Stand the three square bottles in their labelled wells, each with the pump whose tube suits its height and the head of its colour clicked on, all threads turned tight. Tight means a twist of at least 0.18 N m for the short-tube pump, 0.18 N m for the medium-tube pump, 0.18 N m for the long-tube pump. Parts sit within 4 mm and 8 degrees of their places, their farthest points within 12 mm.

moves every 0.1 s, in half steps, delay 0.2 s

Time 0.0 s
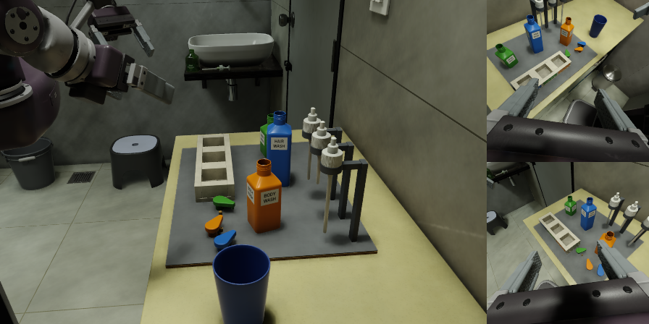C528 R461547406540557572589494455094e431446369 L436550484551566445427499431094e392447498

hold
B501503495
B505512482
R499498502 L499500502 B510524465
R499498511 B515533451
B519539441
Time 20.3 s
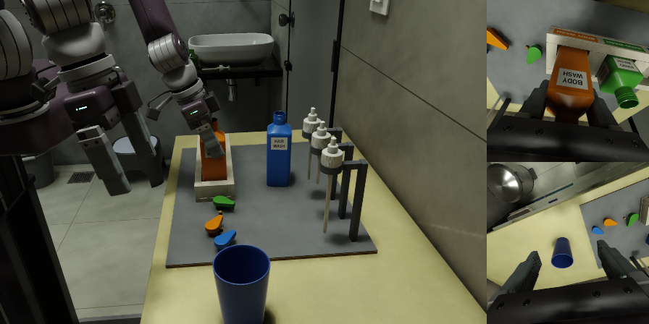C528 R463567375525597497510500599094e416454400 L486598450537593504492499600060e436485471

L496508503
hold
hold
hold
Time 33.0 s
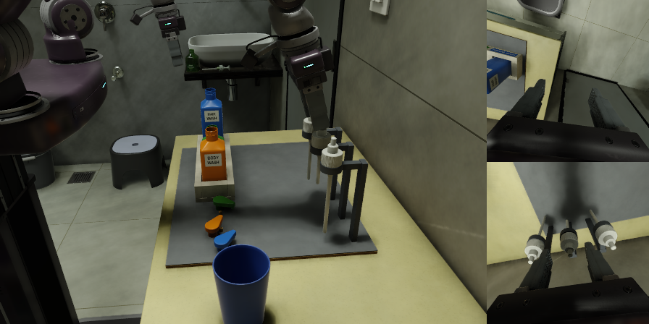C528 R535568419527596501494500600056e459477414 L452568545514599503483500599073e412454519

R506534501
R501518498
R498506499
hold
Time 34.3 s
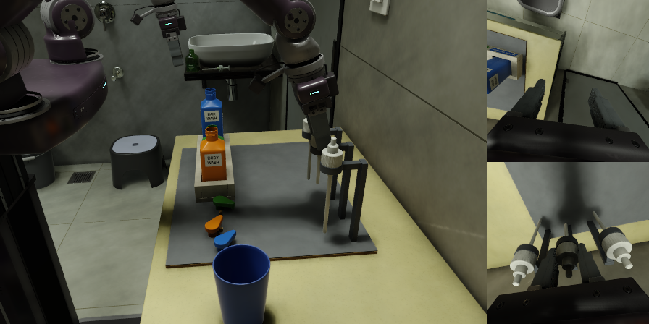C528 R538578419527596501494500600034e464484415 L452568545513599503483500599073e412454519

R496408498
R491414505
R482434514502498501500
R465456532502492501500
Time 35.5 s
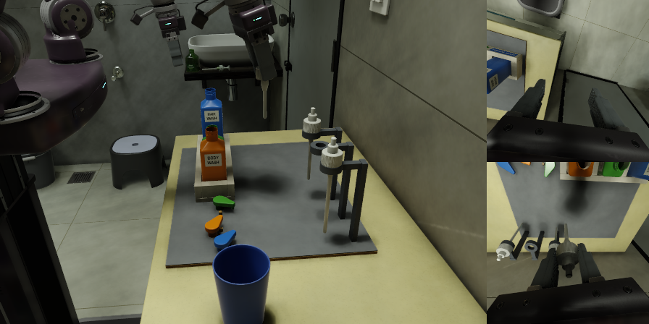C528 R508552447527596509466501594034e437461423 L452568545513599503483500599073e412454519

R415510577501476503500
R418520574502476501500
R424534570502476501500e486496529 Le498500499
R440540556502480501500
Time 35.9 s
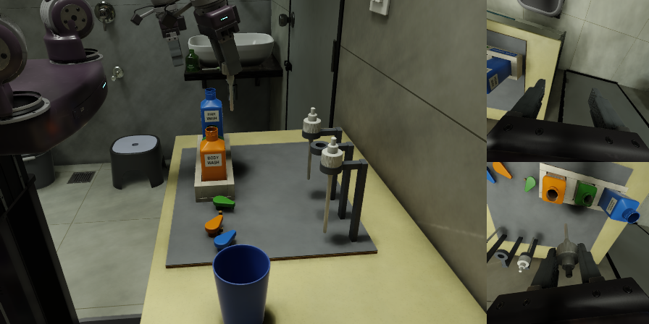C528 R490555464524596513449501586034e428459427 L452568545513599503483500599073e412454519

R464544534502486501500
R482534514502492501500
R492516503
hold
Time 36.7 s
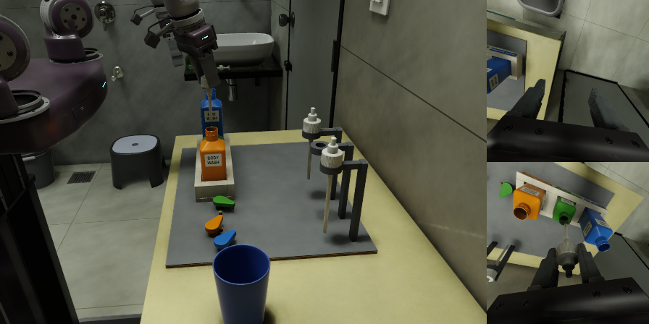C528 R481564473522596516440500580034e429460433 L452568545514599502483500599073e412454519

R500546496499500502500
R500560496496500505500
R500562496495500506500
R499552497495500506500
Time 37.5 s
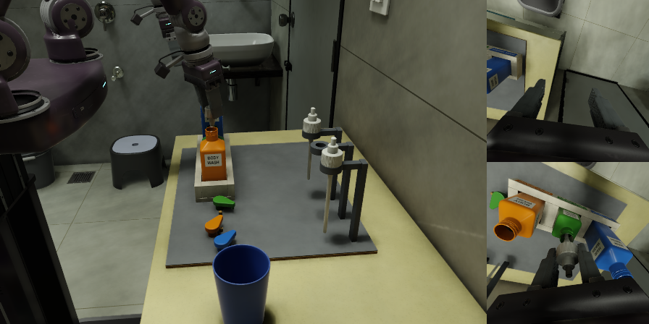C528 R482586472513599509440500580034e442472442 L452568545514599503483500599073e412454519

R497512496
R494504495
R491500491
R491500491
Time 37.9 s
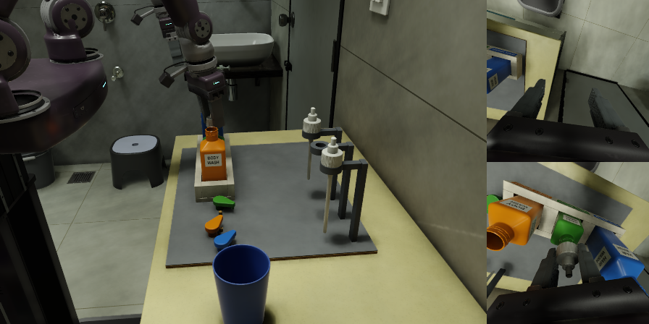C528 R482590472512599508440501580034e444475444 L452568545513599502483500599073e412454519

R492502494501500498500
R495504497504500495500
R500506500509500491500
R504508500511500487500
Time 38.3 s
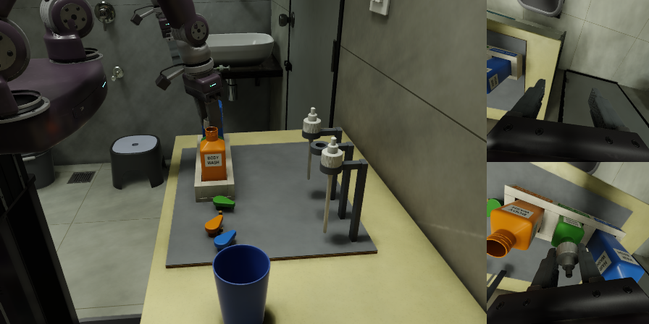C528 R481591471513599510440500580034e443475443 L452568545513599502483500599073e412454519

R502508501509500486500
R500508500
R498506499502500496500
hold
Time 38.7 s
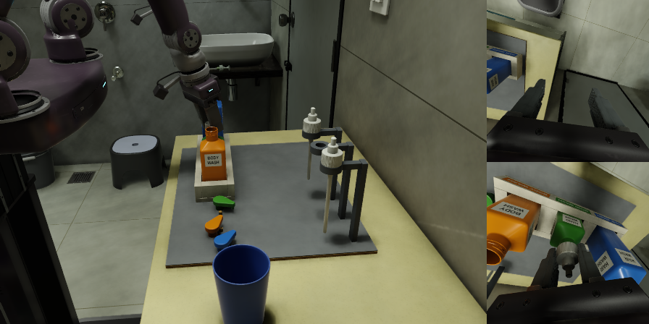C528 R482593472521597515440501580034e443476443 L452568545513599502483500599073e412454519

hold
hold
R497500496500500500512
hold
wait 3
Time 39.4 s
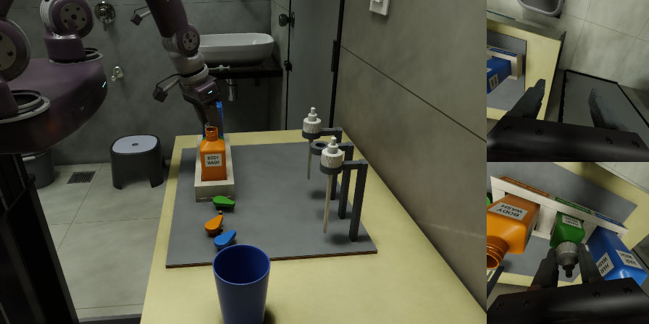C528 R482593472522596516440501580034e443476443 L452568545514599502483500599073e412454519

hold
R499498497496480500500
R499498497485446499500
R498498499477422498500
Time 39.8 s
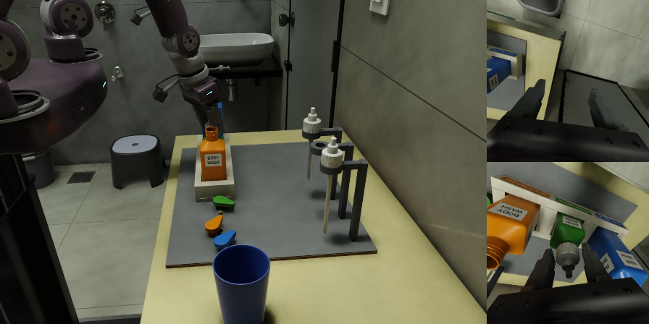C528 R482593472521597515435502576046e444476443 L452568545514599502483500599073e412454519

R498498499474408499500
R497500496475404501500
R497500496479402503500
R497498496480402504500
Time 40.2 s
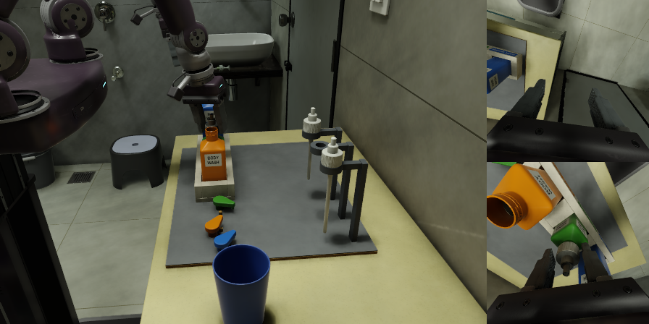C528 R481594472512599509402511518046e445477444 L452568545514599502483500599073e412454519

R497498496482402505500
R497498496486408507500
R496498498489420508500
R496498498495444506500
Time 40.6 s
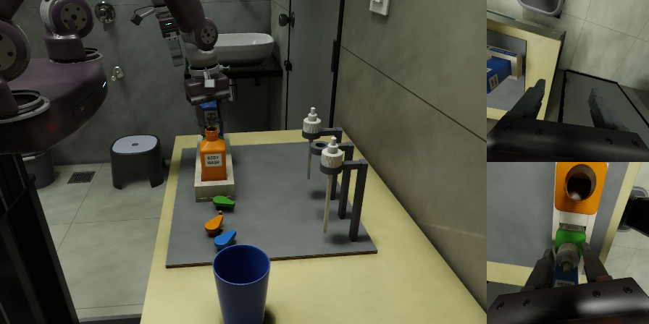C528 R481593471505600502412505454046e447478446 L452568545514599502483500599073e412454519

R499498497499476502500
R499498497500494500500
R497498496500500500500
hold
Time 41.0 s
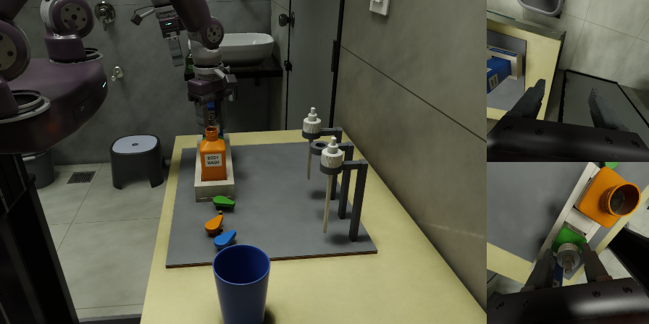C528 R481593471500600500432500427046e448480446 L452568545513599502483500599073e412454519

R498500499
R498500499500500500483
hold
hold
R497498496500500500492
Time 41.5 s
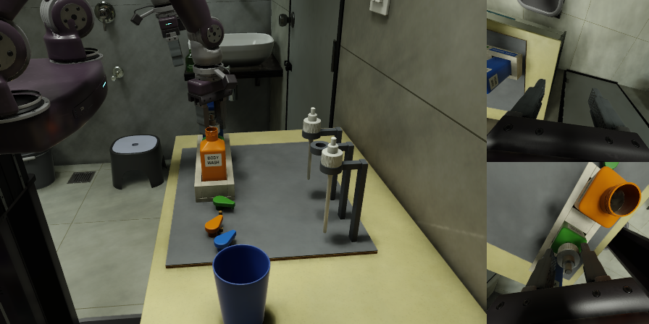C528 R481594472500600499432500427034e448480447 L452568545513599502483500599073e412454519

R497498496500508500500
R498498499501544498500
R498498499503584499500
R499498497502600501500
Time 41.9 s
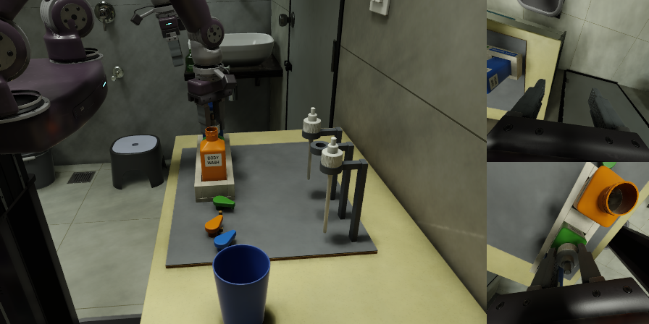C528 R481594471500600499427500432034e448480447 L452568545513599502483500599073e412454519

R499498497502602501500
R498498499503602499500
R500498500503604499500
R500498500503604499500
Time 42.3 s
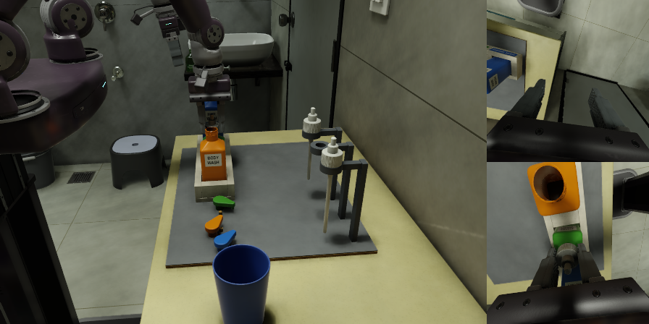C528 R481594471500600500400500500034e448480446 L452568545513599502483500599073e412454519

R500498500504602500500
R500498500504602500500
R500498500503602499500
R500498500503604499500
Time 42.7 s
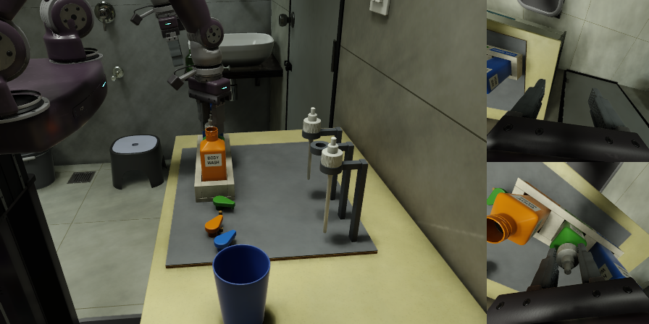C528 R481594471500600500430500572034e448480446 L452568545514599502483500599073e412454519

R500498500503604499500
R500498500503602499500
R500498500503602499500
R500498500504602497500
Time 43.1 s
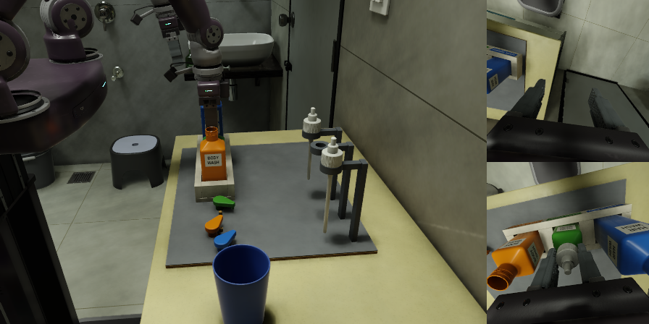C528 R481594471500600500502500600034e448480446 L452568545514599502483500599073e412454519

R500498500504602497500
R503498499504604497500
R503498499504602497500
R503498499504602497500
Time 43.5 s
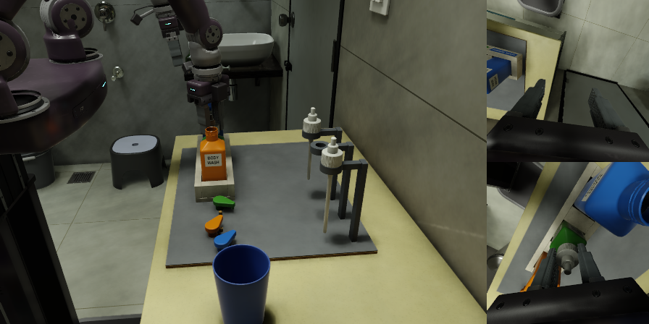C528 R481594471501600500579500561034e448480447 L452568545514599502483500599073e412454519

R503498499504602497500
R503498499504604497500
R503498499502600496500
R503498499502582496500
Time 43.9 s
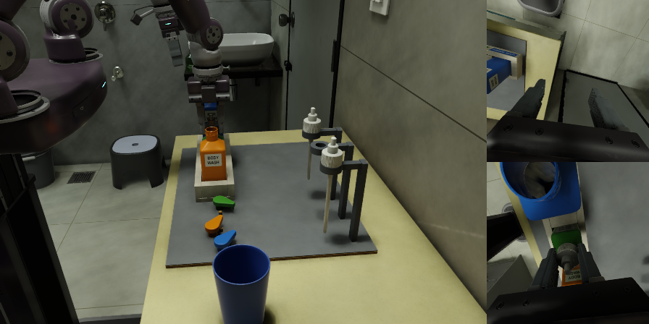C528 R481594471500600500600500497034e448480447 L452568545514599502483500599073e412454519

R503498499502560496500
R502498496502532496500
R502498496500510496500
hold
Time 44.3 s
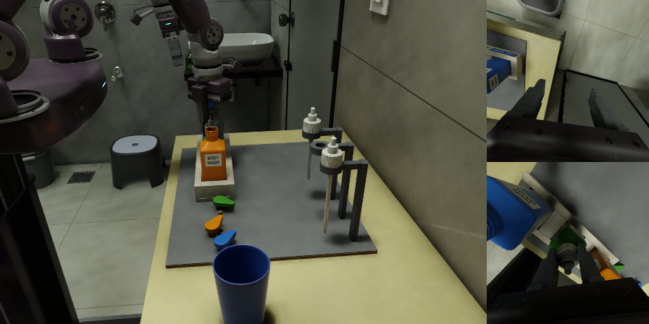C528 R481594472500600500583500444034e448480446 L452568545514599502483500599073e412454519

hold
R502498496499498497512
hold
hold
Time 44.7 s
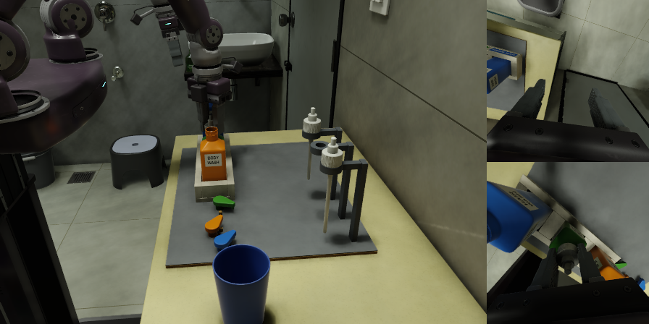C528 R481594472501600500582499443046e448480447 L452568545514599502483500599073e412454519

R497500496501500498500
R496500498501494498500
R496498498498456499500
R497498496498414499500
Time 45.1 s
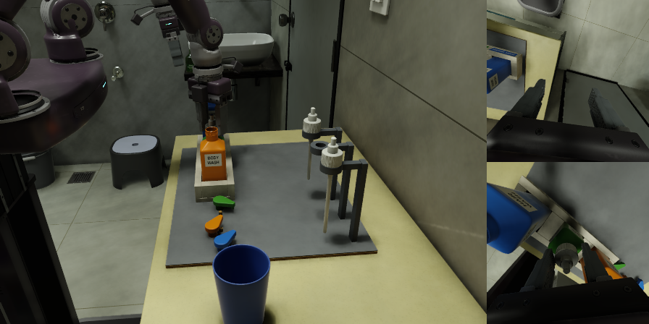C528 R481594472502600500583498445046e448480447 L452568545513599502483500599073e412454519

R499498497498398499500
R499498497496396498500
R497498496496396498500
R497498496498396499500
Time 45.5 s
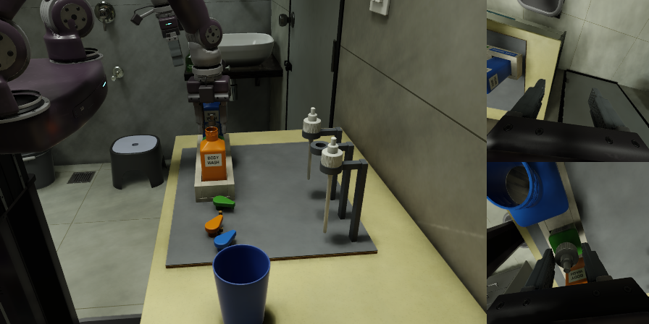C528 R482594472502600499599498513046e448480447 L452568545513599502483500599073e412454519

R498498499498394499500
R498500499496396498500
R499500497496396498500
R497498496496394500500
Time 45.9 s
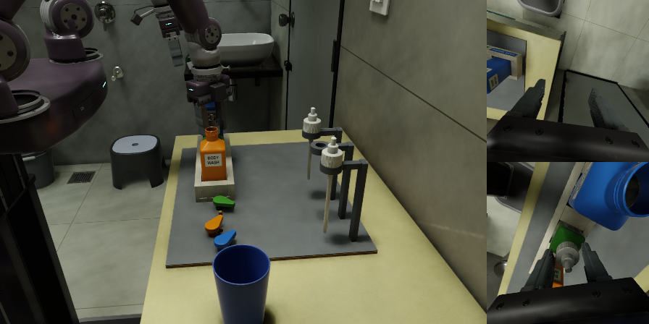C528 R481594472503600500567498574046e448480446 L452568545513599502483500599073e412454519

R496498498496394498500
R498498499498396499500
R499498497498396499500
R499498497496394498500
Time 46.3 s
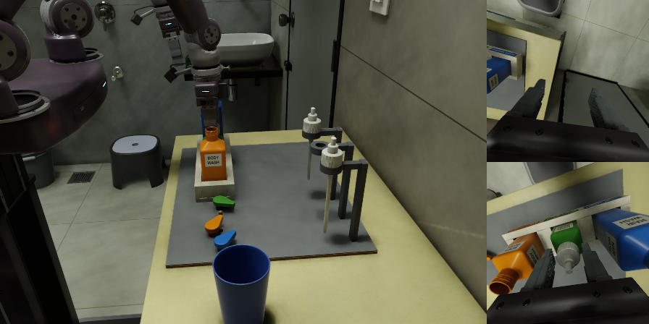C528 R481594472503600500492500600046e447480447 L452568545513599502483500599073e412454519

R496498498496396498500
R496498498496396498500
R497498496496394498500
R497498496496396498500
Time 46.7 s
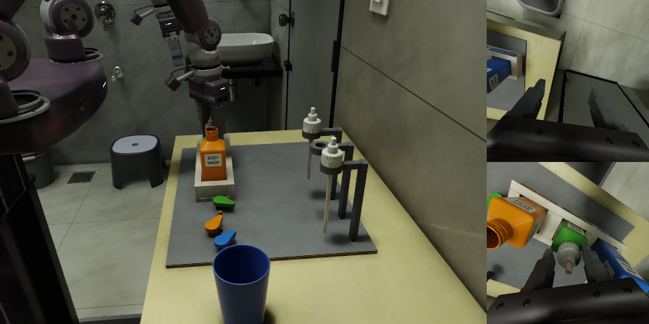C528 R481594472503600501417502555046e448480446 L452568545513599502483500599073e412454519

R498498499496396498500
R498498499496396498500
R499498497496396498500
R497498496496394498500
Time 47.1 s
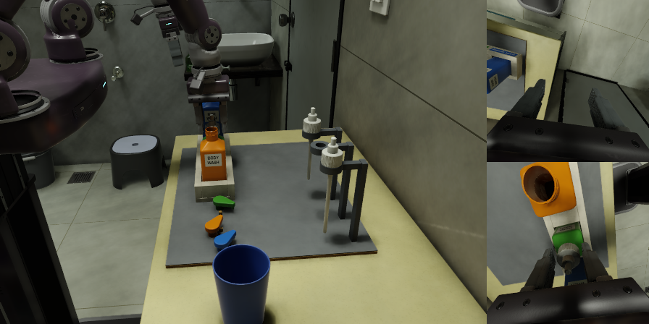C528 R481594472502600501402503479046e448480446 L452568545513599502483500599073e412454519

R496500498498396499500
R496500498497398501500
R499498497498420499500
R499498497498448499500
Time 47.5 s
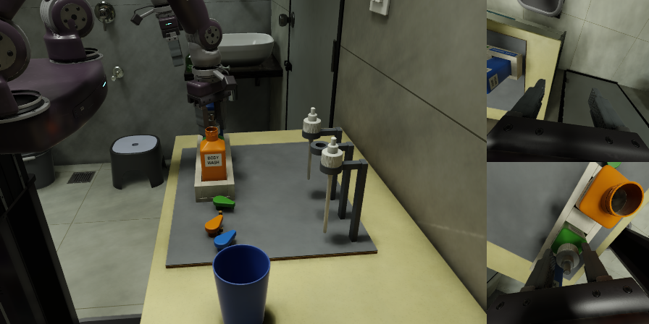C528 R481594472501600501448501415046e448480446 L452568545513599502483500599073e412454519

R497498496498474499500
hold
hold
R498498499500500500483
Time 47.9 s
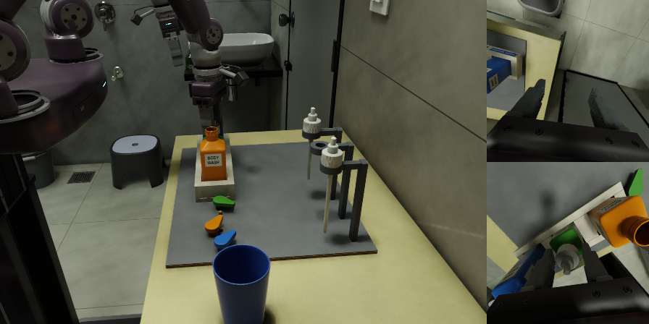C528 R481594472501600500470501404046e448480446 L452568545513599502483500599073e412454519

hold
R497498496500500500491
R497498496
R499498497503508499500
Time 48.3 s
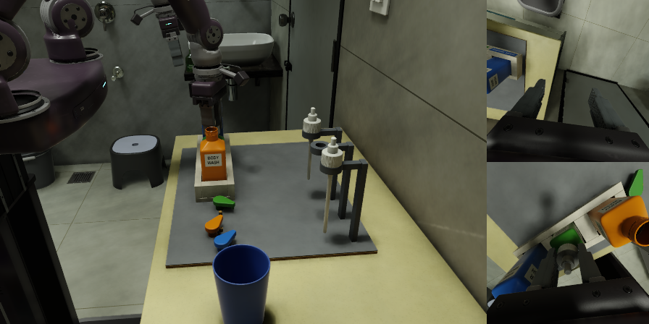C528 R481594472501600500471500404034e448480446 L452568545513599502483500599073e412454519

R498500499503542499500
R496500498502580501500
R498502499504596502500
R498502499505598503500
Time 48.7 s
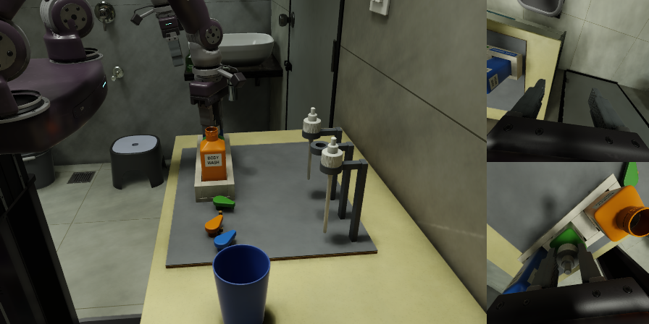C528 R481594471502600500442501419034e448480446 L452568545514599502483500599073e412454519

R497502501505598503500
R499502502504600500500
R499502502504600500500
R500502500506596501500
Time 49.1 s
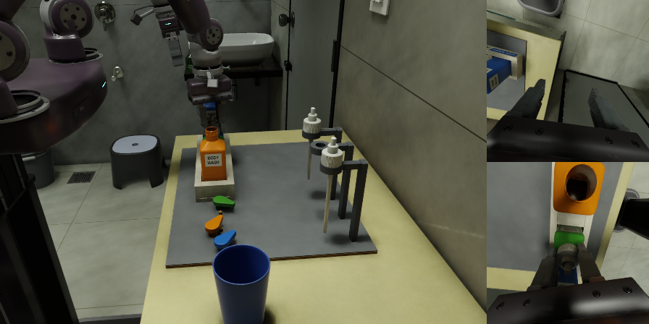C528 R481594471501600500402501481034e448480446 L452568545514599503483500599073e412454519

R502502501505582498500
R502502501504570500500
R502502501504562500500
R500502500503560499500e503494504 Le498500499
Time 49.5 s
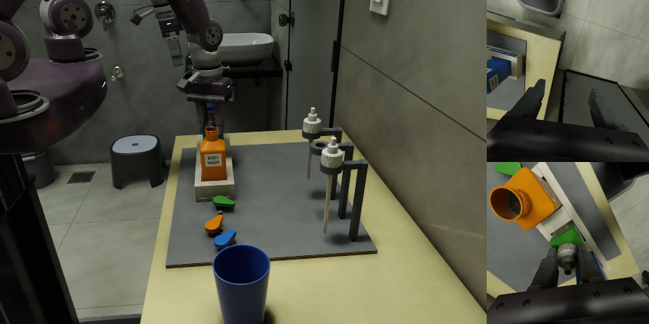C528 R481594471500600501410500544034e448480446 L452568545514599502483500599073e412454519

R500502500503560499500
R503502499503562499500
R503502499504562500500
R503502499505562498500
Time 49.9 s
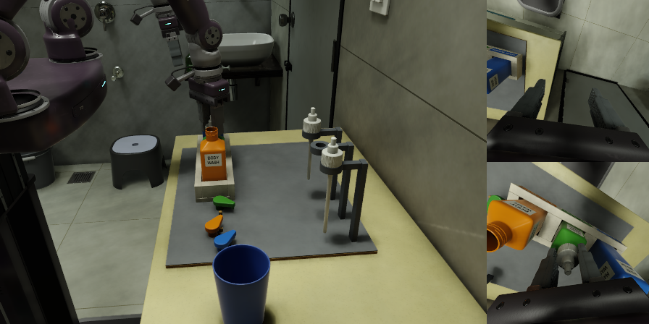C528 R481594471501600501435500576034e449480447 L452568545514599502483500599073e412454519

R500502500504560497500
R502502501503558499500
R501498498500488500500
hold
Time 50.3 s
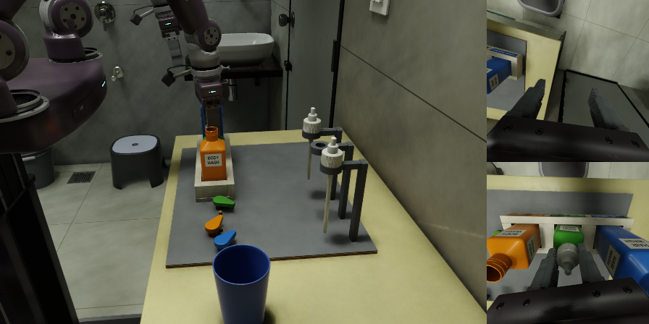C528 R481594471502600501476500597034e448480447 L452568545514599502483500599073e412454519

hold
hold
hold
R498504499502512501500
R498508499502526501500
